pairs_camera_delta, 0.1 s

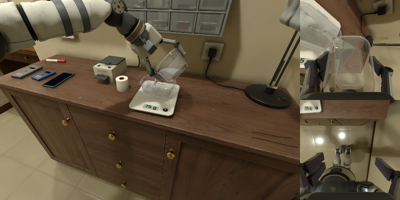R 195 -54 116, 0 80 60, 94 20 -27, 120. L 71 -117 489, 70 45 55, 67 -68 -29, 96. Camera 362, 0 -80 -60

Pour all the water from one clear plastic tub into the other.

R: position x=+0 y=+0 z=+0 | L: position x=-4 y=-2 z=+2 rotation rx=-3.1 ry=+2.4 rz=-3.2 grip=-13
